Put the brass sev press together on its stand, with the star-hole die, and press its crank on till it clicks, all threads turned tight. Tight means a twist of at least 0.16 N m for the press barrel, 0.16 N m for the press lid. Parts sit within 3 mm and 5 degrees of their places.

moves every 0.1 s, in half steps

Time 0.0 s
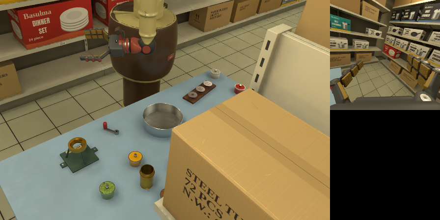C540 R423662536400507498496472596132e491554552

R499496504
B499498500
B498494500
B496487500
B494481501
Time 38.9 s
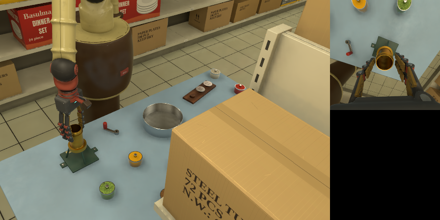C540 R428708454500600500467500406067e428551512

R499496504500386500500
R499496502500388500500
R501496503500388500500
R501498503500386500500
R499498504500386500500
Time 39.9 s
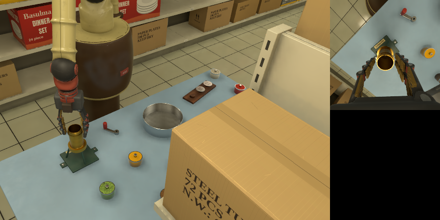C540 R428708454500600500599500516067e428551512

R499498504500388500500
R499496502500388500500
R501496503500386500500
R499496502500386500500
R499496504500388500500
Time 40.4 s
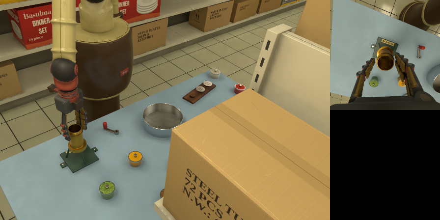C540 R428708454500600501537499593067e428552512

R499496504498388499500
R500496504498386499500
R501496503500386500500
R499496502500388500500
R499496502500388500500
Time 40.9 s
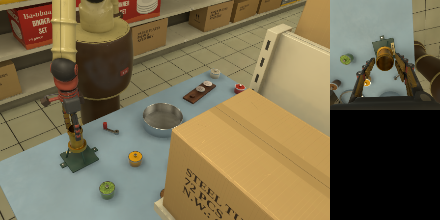C540 R428708454500600500439500580067e428552512

R499496504498390499500
R501496503498396499485
R499496504500422500500
R499496502500450500500
R499498502500476500500
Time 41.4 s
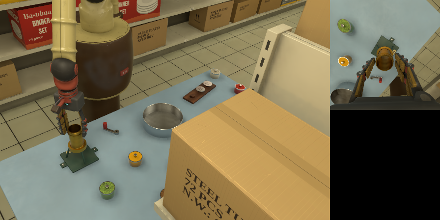C540 R428708454500600500402500521063e428551512

hold
hold
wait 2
R498496506500500500492
hold
hold
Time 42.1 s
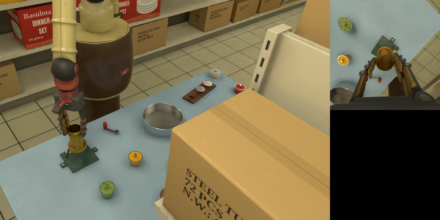C540 R429708454500600500402500519057e428551512

R498496506500510500500
R498496506500526500500
R498496506500556500500
R498498506500584500500
R499498504500602500500
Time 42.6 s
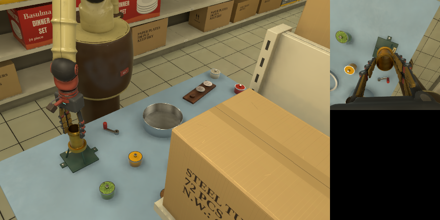C540 R428708454500600500415500553057e428551512

R499498504500610500500
R499498504500614500500
R499498504500614500500
R499498504500612500500
R499498502500612500500
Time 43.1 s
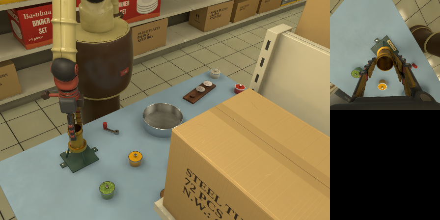C540 R428708454500600500501500600057e428552512

R499498502500614500500
R499498502500614500500
R499498502500612500500
R499498502500612500500
R500498500500612500500
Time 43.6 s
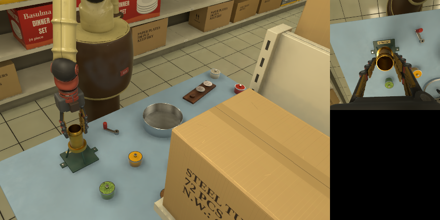C540 R428708455500600500586500551057e428552512

R498498499498612499500
R498498499498614499500
R498498499498614499500
R498498499500612500500
R496498500499612502500
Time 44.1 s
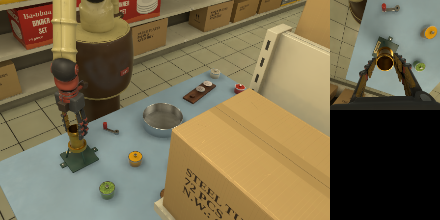C540 R429708455500600501588500452057e428552512

R496498500499612502500
R496498500499612502500
R496498500499614502500
R496498500499614502500
R495498502500612500500
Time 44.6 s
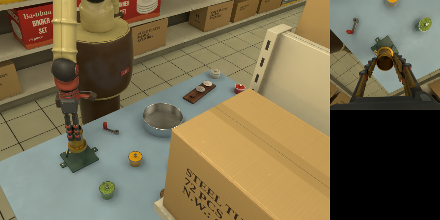C540 R429708454500600500504500400057e428552512

R495498502500612500500
R497498503500612500500
R497498503501612503500
R497498503502610501500
R497498503500604500510
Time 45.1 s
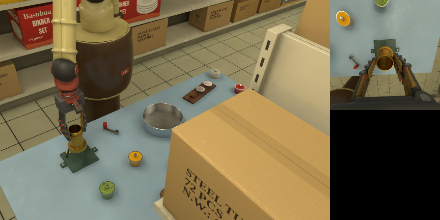C540 R429709454500600500417500444057e428552512

R497498503500578500500
R497498503500548500500
R497498503500516500500
R497496503500488500500
R499496502500450500500
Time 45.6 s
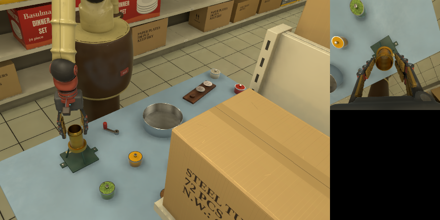C540 R428709454500600500403500476067e428552512

R501496503500420500500
R500496504500400500500
R500496504500390500500
R501496503498388499500
R499496502498386499500
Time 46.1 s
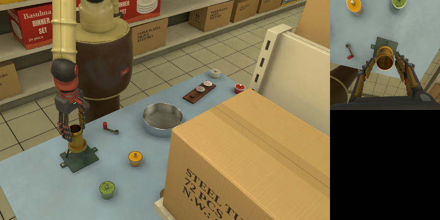C540 R428709454500600500457500410067e428552513

R499496504500386500500
R499498504500386500500
R499498502500388500500
R499496504500388500500
R499496504500388500500
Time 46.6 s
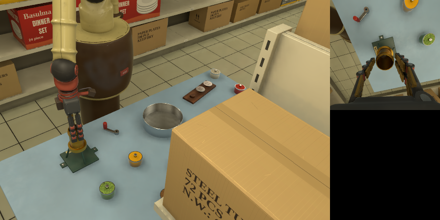C540 R428709454500600500555500417067e428552513

R499496504500386500500
R499496502500386500500
R501496503500386500500
R501498503500388500500
R499498504500388500500
